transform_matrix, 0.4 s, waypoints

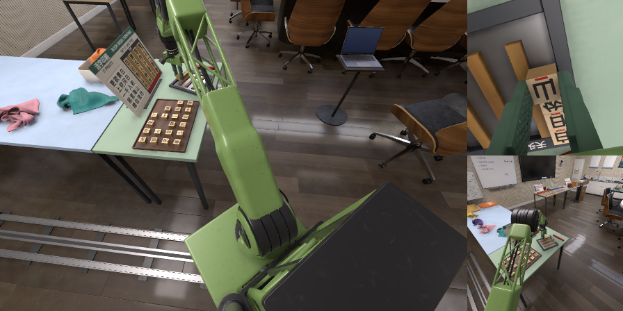R 1025 -161 39, 0 0 -100, 87 49 0, 27. Base. Camera -1 154 669, 47 -33 -82, -57 -82 0
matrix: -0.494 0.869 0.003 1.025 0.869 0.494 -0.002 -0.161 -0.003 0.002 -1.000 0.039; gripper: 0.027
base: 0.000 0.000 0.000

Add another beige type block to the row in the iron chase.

matrix: -0.494 0.869 0.003 1.025 0.869 0.494 -0.002 -0.161 -0.003 0.002 -1.000 0.024; gripper: 0.021
